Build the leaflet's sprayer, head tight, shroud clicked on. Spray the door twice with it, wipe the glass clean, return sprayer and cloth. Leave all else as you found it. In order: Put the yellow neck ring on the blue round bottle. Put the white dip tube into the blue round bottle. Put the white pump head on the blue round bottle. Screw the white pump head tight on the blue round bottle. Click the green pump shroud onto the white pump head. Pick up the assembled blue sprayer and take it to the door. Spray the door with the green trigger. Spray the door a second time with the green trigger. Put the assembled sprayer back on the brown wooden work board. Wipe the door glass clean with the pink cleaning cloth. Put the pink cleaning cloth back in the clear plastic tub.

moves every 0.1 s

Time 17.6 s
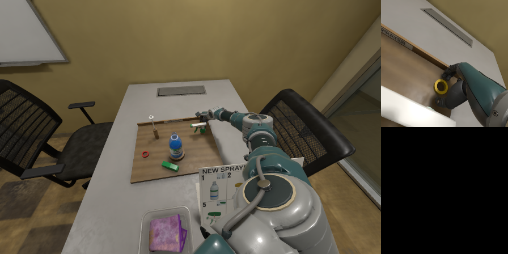C547 R522678418488599498483500599055t515511624i524582625m506582625r490541566l478539560e558592326 E461547

hold
hold
R499502497t500503500i500497500m500498501
R499500496t500505500i500495500m500496501
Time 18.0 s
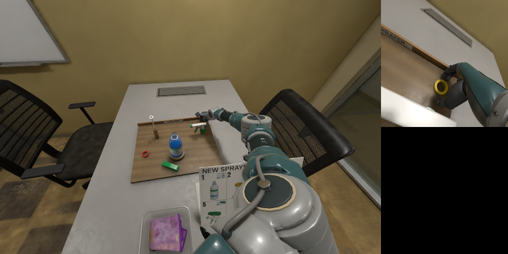C547 R522679419488599499483499599055t515511624i524582625m506581624r490541566l478539560e557592326 E461547

hold
R499500496t500505500i500495500m500496500
Rt500504500i500495500m500495500
Rt500504500i500495500
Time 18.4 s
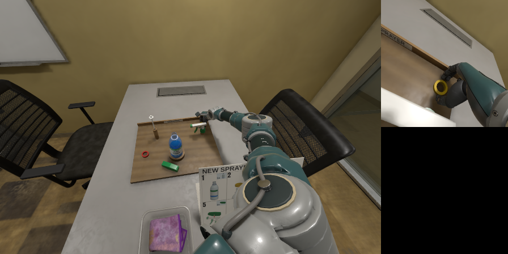C547 R522678418488599499483499599046t515517624i524576625m506580625r490541566l478539560e557592326 E461547

Rt500504500i500495500
Rt500504500i500495500m500495500
Rt499500500i500498500
Rt500499500i500500499m500495500
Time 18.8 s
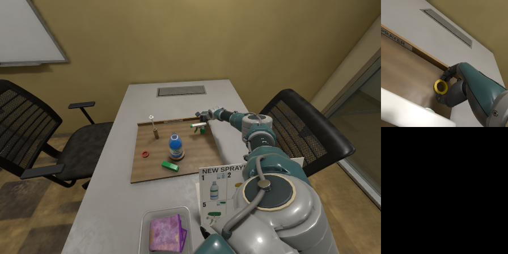C547 R522678418488599499483499599040t515520625i524572626m506578625r490541566l478539560e557592326 E461547

Rm500495500
Rm500495500
Ri500501501m500495500
Ri500502501m500495500
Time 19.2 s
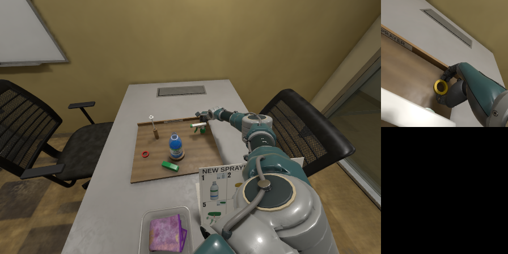C547 R522678418488599499483499599041t515518624i524572625m506576625r490541566l478539560e558592326 E461547

Rm500494500
R499497495
R499490495m500494500
R499476496m500494500
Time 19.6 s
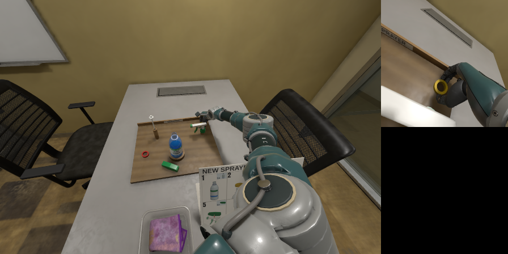C547 R522677417488599498483500599039t515518624i524574626m507571626r490541566l478539560e559591326 E461547

R499459498m500494500
R494447498m500494500
R484441498m500494500
R473440496499500500500m500494500
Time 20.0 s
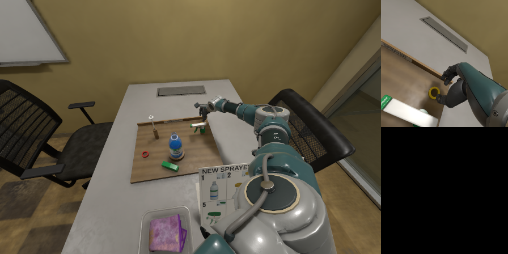C547 R520662418488599499483499599036t515519624i524574626m507565626r490541566l478539560e566582326 E461547

R464442492m500494500e500480507
R460445485m500494500
R458449475m500494500
R460455464499499501500m500494500
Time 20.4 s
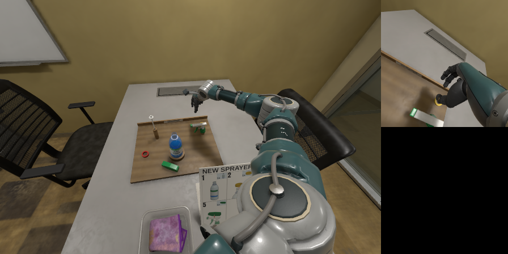C547 R504637412489599498483500599032t515519624i524574626m507557626r490541566l478539560e568574327 E461547

R463462454m500494500
R468472445t500507499i499496499m500498498r500500499l500500499
R471480439499500500500t500504500i500497500m500497499
R474487434t500506500i500494500
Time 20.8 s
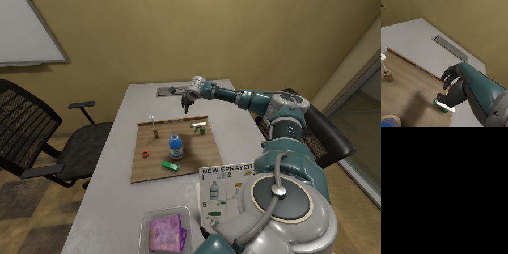C547 R491624393488599498483500599024t515523624i523572625m507552625r490541566l478539559e572571326 E461547

R477492432t500505500l501500500e508495496
R481497431t500505500i500495500
R483501433498500500500t500505500i500494500r500500501
R487507443t500505500i500494500
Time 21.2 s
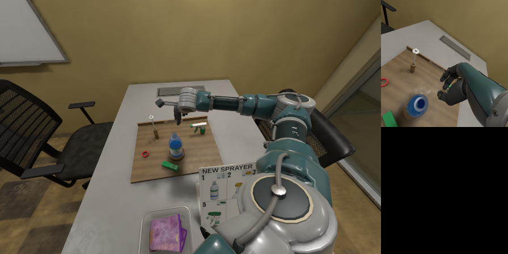C547 R484622369487599498483500599016t515527624i524567626m507550625r490541566l479539559e575570325 E461547

R491512460t500505500i500494500
R496514477t500505500i500494500
R498511490t500505500i500494500
R499506496t500505500i500494500
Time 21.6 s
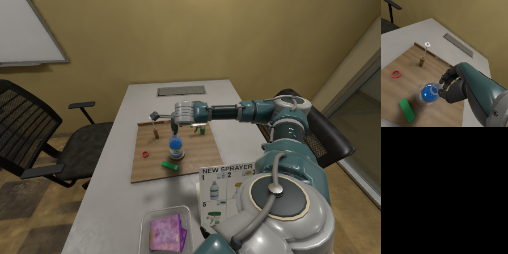C547 R481626355487599497484501599005t515534624i524559626m507550625r490540566l479539559e574572325 E461547

Rt500505500i500494499
Rt500505500i500494499
Rt499505500i500495500
Rt499505500
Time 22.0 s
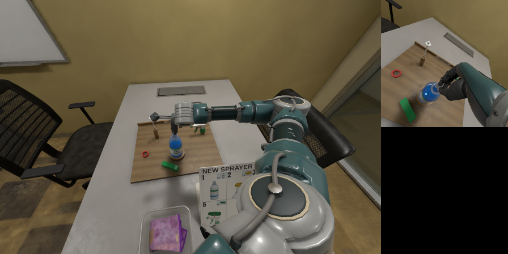C547 R481627355487599496483501599000t516539624i524552625m507550625r490540566l479539559e574572325 E461547

Rt500503499i499499500m500499500
Rt501509497i499496498m499496498r500500498l500500499
Rt501507497m499497498r500500497l500500497
R500500498t500504499i500498499m500498499
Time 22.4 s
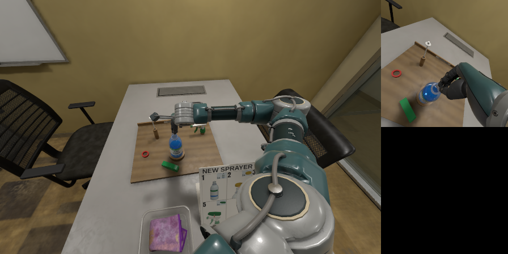C547 R481627355487599496483501599000t515542624i524550625m506550625r490540566l479539559e574572325 E461547

R500499499r500500498
R502494502t500495500i501506501m500507501l501500500
R506489508t500481501i502520502m501516501r500500502l500500502
R516486521501500499500t500471501i502529501m500525501
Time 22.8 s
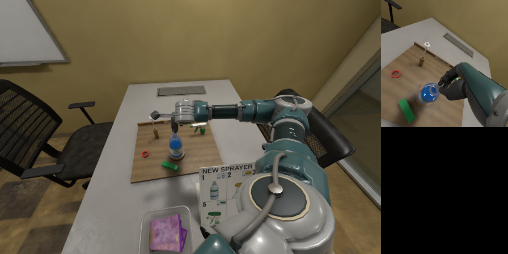C547 R481626356487599496483501599000t515540624i524553626m507553625r490540563l479539557e575571324 E461547

R526486535502500498500t500474500i499525500m500525500
R533489546502500498500t500485499i498515498m499518499r500500501l500500501
R536496551502500498500i498506499r500500501
R536504552502500498500
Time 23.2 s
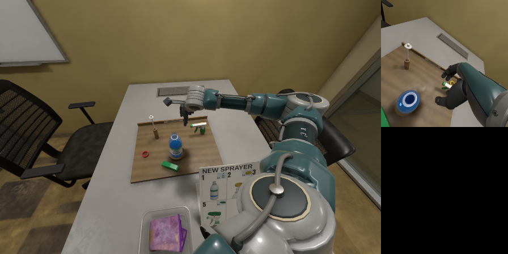C547 R493621374490600498483500599054t515512624i524581625m506581625r490540566l478539559e580567321 E461547

R536511551502500498500
R535518549502500498500
R534524547502500498500e497502502
R532530545502500498500
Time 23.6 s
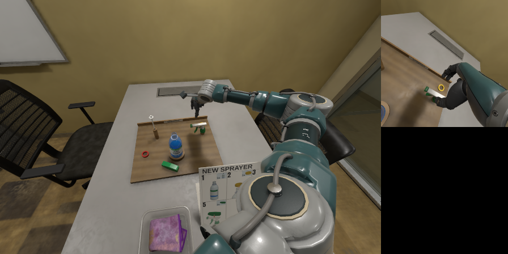C547 R508628395493600500483499598056t515511624i524582626m506582625r490540566l478539559e581567320 E461547

R530533544503501498500
R529539541
R526541536502500499500
R519544527502500499500
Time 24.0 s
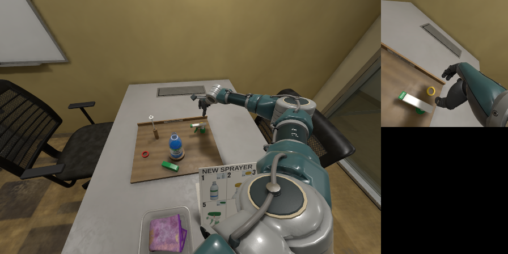C547 R520643412495600501483498599056t515511624i524582626m506582625r490540566l478539559e575573323 E461547

R510544516
R502542506501500499500
R499537501
R498525499
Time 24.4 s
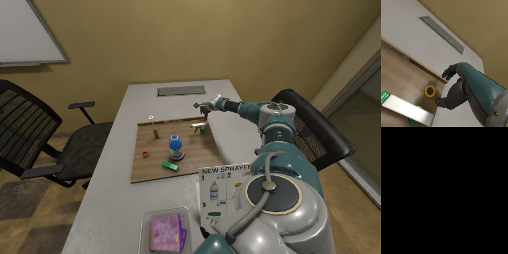C547 R523660417496600502483497598056t515511624i524582626m506582625r490540566l478539559e568581325 E461547

R498514498
R499505498
hold
hold
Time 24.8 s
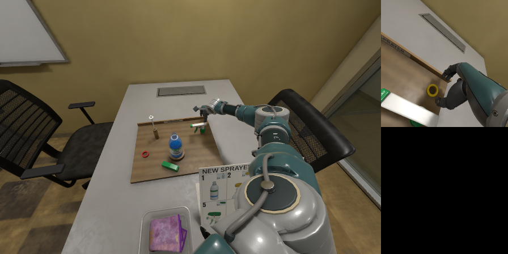C547 R522664417496600503483497598056t515511624i524582626m506582625r490540566l478539559e566583326 E461547

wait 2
R499503497e497500501
R499509497e494503502
R499517497
R499522497
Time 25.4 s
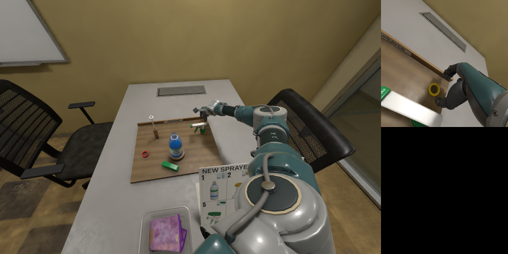C547 R522668417496600503483497598056t515511624i524582626m506582625r490540566l478539559e565584326 E461547

R499523497
R499521498
R499517498
R499513498
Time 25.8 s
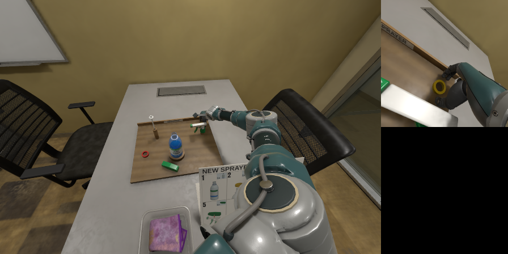C547 R522676417496600502483497598056t515511624i524582626m506582625r490540566l478539559e560589326 E461547

R499507498
R499503498
hold
hold
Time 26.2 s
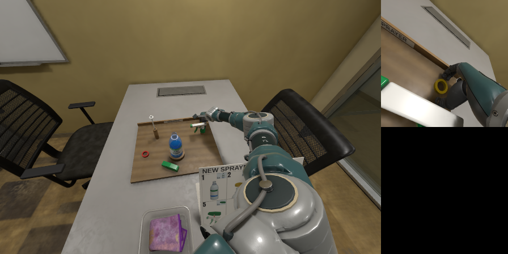C547 R522678417496600502483497598056t515511624i524582626m506582625r490540566l478539559e558590327 E461547

R499502498t500504500i500497500m500497500
R499501498t500506500i500495500m500495500
Ri500495500
Ri500495500m500495500
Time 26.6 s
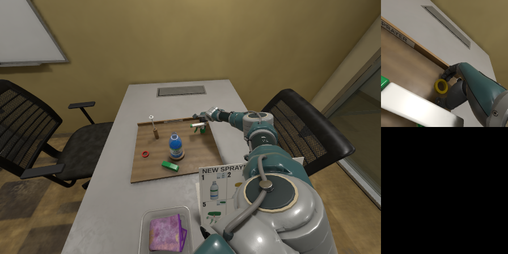C547 R522678417496600502483498598052t515511624i524578626m506578625r490540566l478539559e558590327 E461547

Ri500494500m500495500
Ri500494500m500495500
Rt500501500i500494500m500495500
Ri500494500m500495500
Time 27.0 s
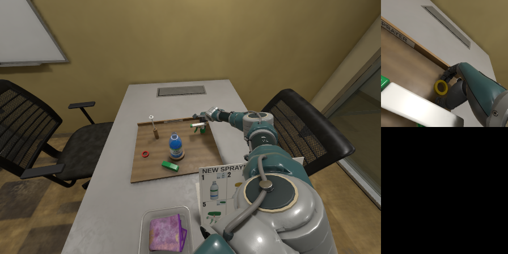C547 R522678417496600502483497598045t515511624i524571626m506573625r490540566l478539559e558590327 E461547

Ri500494500m500495500
Ri500494500m500495500
Ri500494500m500495500
Ri500494499m500495500
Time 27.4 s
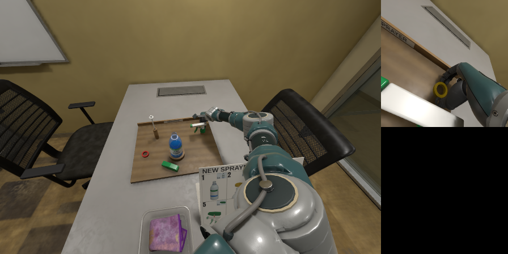C547 R522678417496600502483497598040t514511624i524565626m506567625r490540566l478539559e558590327 E461547

Ri500494499m500495500
Ri500499499m500495500
Rm500495500
R500499497i499500500m500495500
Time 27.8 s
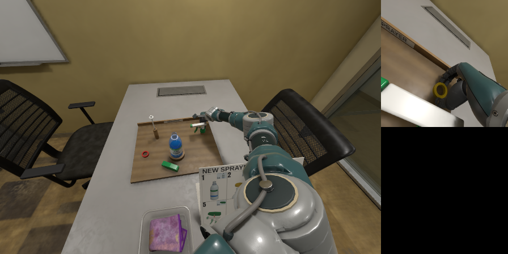C547 R522678417496600502483497598037t514510624i524563625m506561625r490540566l478539559e558590327 E461547

R500498497t501507500i499497500m500499499
R500494497t501513499i499494499m500497498r500500498l501500499
R500488497t501517499i499493498m500495497r500500497l501500497
R500482498t500513499i499494498m500495498
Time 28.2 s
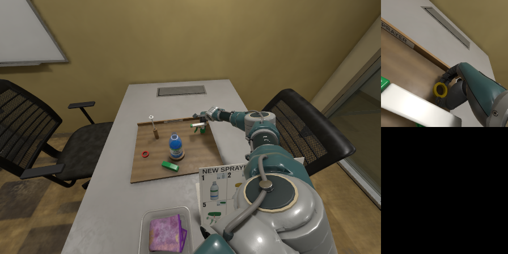C547 R522677417496600502483497598034t515512624i524562626m506561625r490540565l479539558e560589326 E461547

R500478498r500500497
R499479497r500500497l501501498
R499484497l501501498
R499492498r500500497l500501498
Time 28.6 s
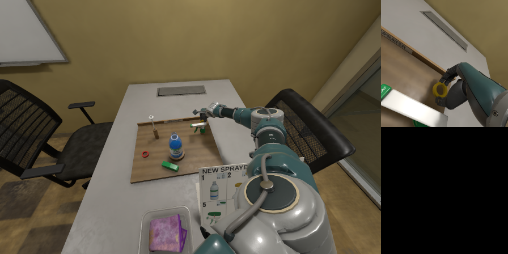C547 R522669417496600503483497598034t514512624i524562626m506561625r490540561l479540555e564585326 E461547

hold
Rr500501497l500500498
hold
Rr500501498l500501498
R500497498
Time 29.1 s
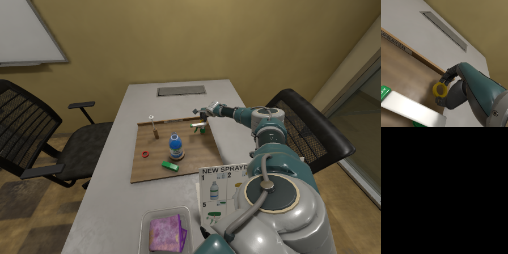C547 R522669417496600503483497598034t514512624i524562626m506561625r490541558l479540552e564585326 E461547

R500489498r499501498
R499479499
R495465501
R489455502e505481503
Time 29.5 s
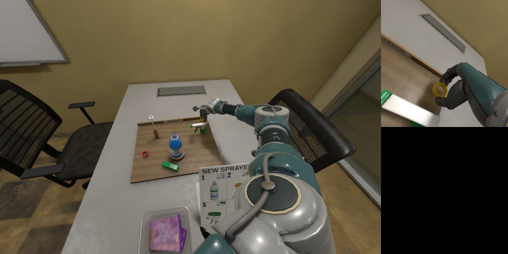C547 R522664417496600503483497598034t514512624i524562626m506561625r490542556l478541552e567582326 E461547

R478448501
R469448497499500500500
R461449490
R460452484
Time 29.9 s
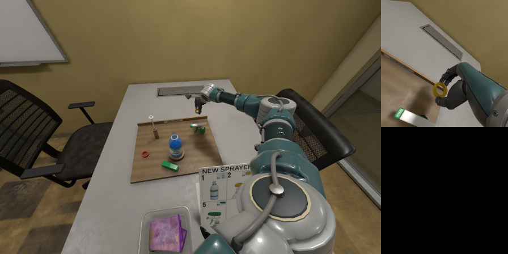C547 R510641417496600502483497599034t514512624i524562626m506561625r490542556l478541552e567575328 E461547

R460456474499500501500t501514499i499493498m499494498r500501499l500501499
R463462465t501516498i499492497m499494497
R466469455m500493497
R469477448r500501500
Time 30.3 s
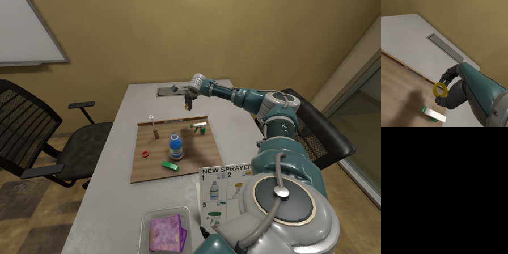C547 R495626404495600502483497599034t514513624i524562625m506561625r490543556l478542551e568571328 E461547

R473485442499500500500i499492498e506493498
R476490439
R479494437
R481499436498499500500
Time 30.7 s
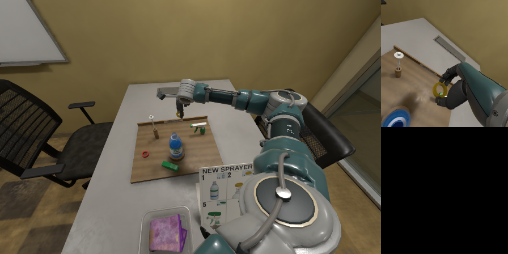C547 R485621381495600502484497599034t514513624i524562625m507561625r490543556l478542551e570569327 E461547

R484503438
R486506443
R490511458499500500500
R494515474
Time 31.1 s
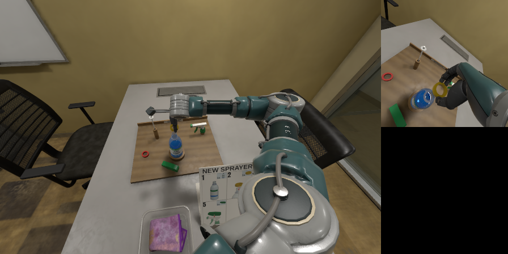C547 R480623360495600501483498599034t514513624i524562626m507561625r490543556l478542551e570572327 E461547

R498513489
R500508496t501512499i499495498m499496498
hold
hold
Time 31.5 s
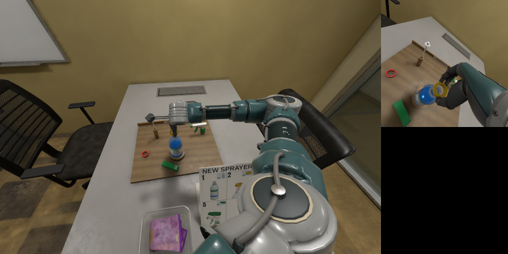C547 R479627358495600500483499599034t514513624i525563625m506561625r490543556l478542551e569573327 E461547

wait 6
R500500499
hold
hold
hold
R498501497499500501500
R498503496498501502500
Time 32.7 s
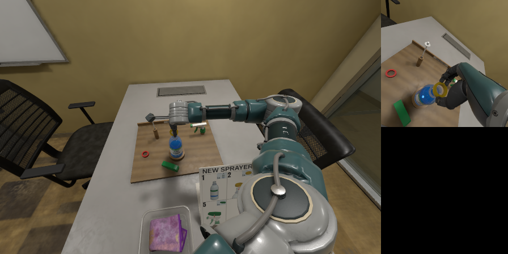C547 R479627358494600500483499599034t514513624i525563625m506561625r490543556l478542551e569573327 E461547

R499504497
R501504499
R501505501
R502507502
